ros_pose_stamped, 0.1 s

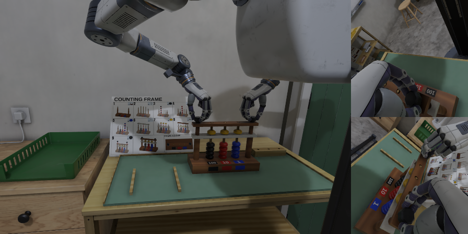R 452 -117 224, 0 -1 -100, 2 100 -1, 22, tips 15 28 124, 24 64 125, 6 64 125, -10 43 56, -22 42 50. L 452 112 225, 0 0 -100, 65 76 0, 22, tips 15 -27 124, 25 -63 125, 6 -65 125, -10 -43 56, -22 -42 51. Base. Camera -254 295 411, 96 -13 -25, -13 -99 2
right_pose: {position: {x: 0.4515, y: -0.1167, z: 0.2237}, orientation: {x: -0.008, y: -1.000, z: 0.006, w: 0.001}}
right_gripper: {position: 0.0217}
right_thumb: {thumb_x: 0.0145, thumb_y: 0.0276, thumb_z: 0.1240}
right_index: {index_x: 0.0243, index_y: 0.0642, index_z: 0.1252}
right_middle: {middle_x: 0.0055, middle_y: 0.0645, middle_z: 0.1250}
right_ring: {ring_x: -0.0100, ring_y: 0.0430, ring_z: 0.0557}
right_little: {little_x: -0.0218, little_y: 0.0421, little_z: 0.0505}
left_pose: {position: {x: 0.4525, y: 0.1116, z: 0.2252}, orientation: {x: 0.348, y: 0.937, z: 0.000, w: 0.001}}
left_gripper: {position: 0.0217}
left_thumb: {thumb_x: 0.0155, thumb_y: -0.0273, thumb_z: 0.1241}
left_index: {index_x: 0.0249, index_y: -0.0632, index_z: 0.1253}
left_middle: {middle_x: 0.0063, middle_y: -0.0646, middle_z: 0.1250}
left_ring: {ring_x: -0.0104, ring_y: -0.0429, ring_z: 0.0557}
left_little: {little_x: -0.0219, little_y: -0.0417, little_z: 0.0510}
base: {forward: 0.0000, left: 0.0000, turn_left: 0.000}

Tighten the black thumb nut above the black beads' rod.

right_pose: {position: {x: 0.4517, y: -0.1163, z: 0.2239}, orientation: {x: -0.168, y: -0.986, z: 0.003, w: -0.001}}
right_gripper: {position: 0.0067}
right_thumb: {thumb_x: 0.0169, thumb_y: 0.0431, thumb_z: 0.1197}
right_index: {index_x: 0.0222, index_y: 0.0559, index_z: 0.1231}
right_middle: {middle_x: 0.0055, middle_y: 0.0583, middle_z: 0.1228}
right_ring: {ring_x: -0.0101, ring_y: 0.0436, ring_z: 0.0554}
right_little: {little_x: -0.0214, little_y: 0.0421, little_z: 0.0504}
left_pose: {position: {x: 0.4531, y: 0.1111, z: 0.2253}, orientation: {x: 0.494, y: 0.869, z: 0.000, w: -0.003}}
left_gripper: {position: 0.0071}
left_thumb: {thumb_x: 0.0149, thumb_y: -0.0435, thumb_z: 0.1199}
left_index: {index_x: 0.0230, index_y: -0.0540, index_z: 0.1225}
left_middle: {middle_x: 0.0060, middle_y: -0.0576, middle_z: 0.1219}
left_ring: {ring_x: -0.0107, ring_y: -0.0435, ring_z: 0.0553}
left_little: {little_x: -0.0215, little_y: -0.0415, little_z: 0.0515}
base: {forward: 0.0000, left: -0.0001, turn_left: 0.000}
